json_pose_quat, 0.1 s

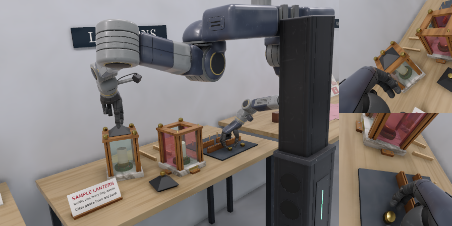R 448 -325 38, 0 0 -100, 62 78 0, 33, tips 15 22 125, 24 70 125, 6 71 126, -10 40 66, -21 39 59. L 413 339 328, 0 0 -100, -85 52 0, 33, tips 15 -23 124, 23 -71 125, 6 -71 125, -10 -40 66, -21 -39 59. Base. Camera -504 792 591, 78 -59 -23, -62 -78 -8
{"right": {"position": [0.448, -0.325, 0.038], "rotation": [0.001, -0.328, -0.945, -0.001], "gripper": 0.033, "thumb": [0.015, 0.022, 0.125], "index": [0.024, 0.070, 0.125], "middle": [0.006, 0.071, 0.126], "ring": [-0.010, 0.040, 0.066], "little": [-0.021, 0.039, 0.059]}, "left": {"position": [0.413, 0.339, 0.328], "rotation": [0.000, 0.489, -0.872, 0.001], "gripper": 0.033, "thumb": [0.015, -0.023, 0.124], "index": [0.023, -0.071, 0.125], "middle": [0.006, -0.071, 0.125], "ring": [-0.010, -0.040, 0.066], "little": [-0.021, -0.039, 0.059]}, "base": [0.000, 0.000, 0.000]}

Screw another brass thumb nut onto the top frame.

{"right": {"position": [0.448, -0.325, 0.027], "rotation": [0.001, -0.328, -0.945, -0.002], "thumb": [0.015, 0.022, 0.124], "index": [0.024, 0.070, 0.126], "middle": [0.007, 0.071, 0.126], "ring": [-0.010, 0.040, 0.065], "little": [-0.021, 0.038, 0.059]}, "left": {"gripper": 0.034, "middle": [0.006, -0.072, 0.125]}}
